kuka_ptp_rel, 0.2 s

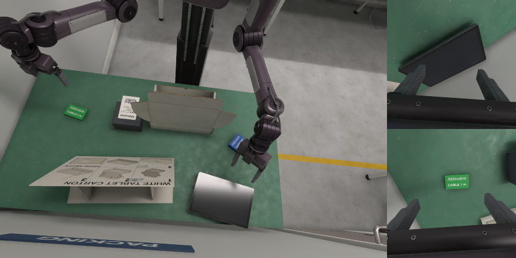R joints 0 3 28 103 12 -105 -39, 395 -430 231, 0 0 -100, 0 100 0, 110. L joints -6 -2 29 94 -27 -56 -36, 491 369 151, 52 2 -85, 47 83 31, 87. Torso joints 945. Base. Camera 705 138 931, -38 0 -93, -28 95 11

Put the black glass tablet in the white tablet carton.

L: PTP_REL {A1 -4.31, A2 1.73, A3 -0.87, A4 -0.27, A5 -2.23, A6 12.25, A7 -5.62}
